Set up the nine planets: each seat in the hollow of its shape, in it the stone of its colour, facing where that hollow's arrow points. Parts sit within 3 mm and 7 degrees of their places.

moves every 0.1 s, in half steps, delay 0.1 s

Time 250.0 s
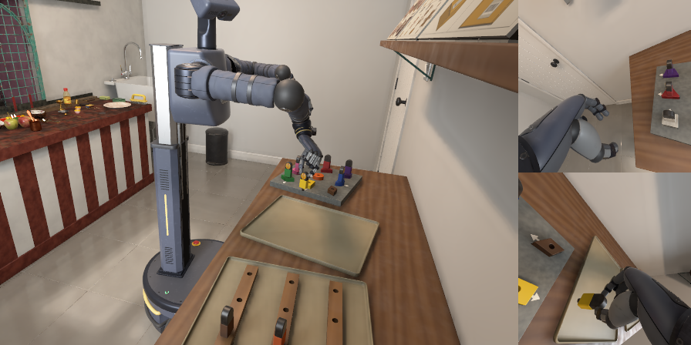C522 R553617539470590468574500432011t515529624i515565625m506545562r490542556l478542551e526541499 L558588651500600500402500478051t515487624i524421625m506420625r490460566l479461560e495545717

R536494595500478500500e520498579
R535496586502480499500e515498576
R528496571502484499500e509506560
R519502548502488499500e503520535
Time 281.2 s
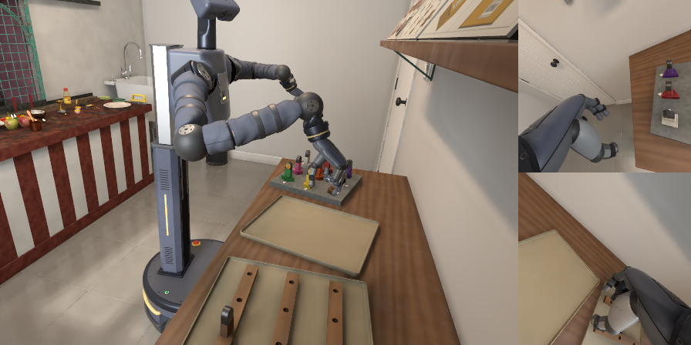C522 R551593456480598497594518471032t515514624i515579626m506544574r490540566l479539559e462567452 L558588651500600500402500478051t515487624i524421625m506420625r490460566l479461560e495546717

R481498501507488490500e476540515
R478498494506492491500e473536514
R475498489503494490500e472532513
R472498485501494492500e470530514
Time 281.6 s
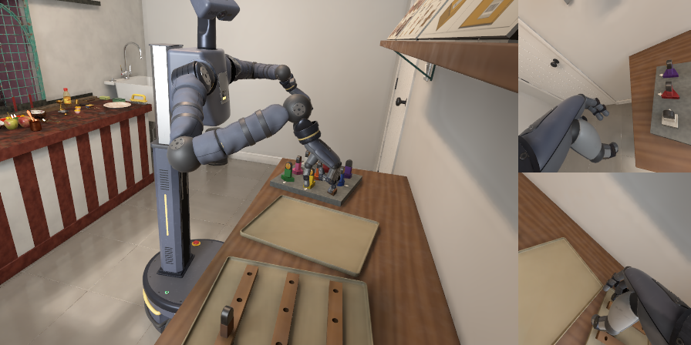C522 R547593456489599501597511480032t515514624i515579626m506544574r490540566l479539559e457576455 L558588651500600500402500478051t515487624i524421625m506420625r490460566l479461560e495546717

R470500482503496493500e472526513
R470500482501498494500e472522513
R472500481498498494500e474520511
R473500480498500494500e475516510
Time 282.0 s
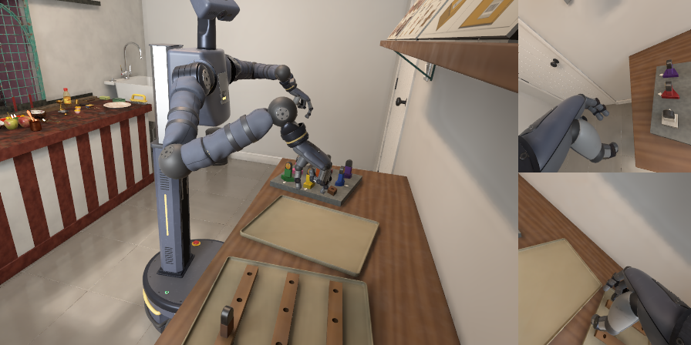C522 R540593452496600502599504484032t515514624i515579626m506544574r490540566l479539559e449583459 L558588651500600500402500478051t515487624i524421625m506420625r490460566l479461560e495546717

R473500483499500496500e477514509
R476498483e481510508
R481500487499500498500
R485500489
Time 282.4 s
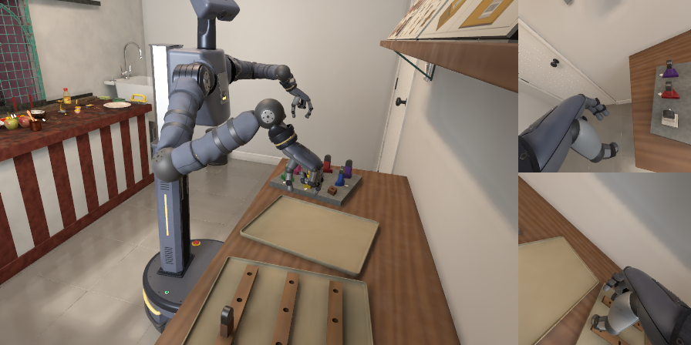C522 R536593449499600501599501484032t515514624i515579626m506544574r490540566l479539559e445585461 L558588651500600500402500478051t515487624i524421625m506420625r490460566l479461560e495546717

R488500494497500500500
R492500496
hold
hold
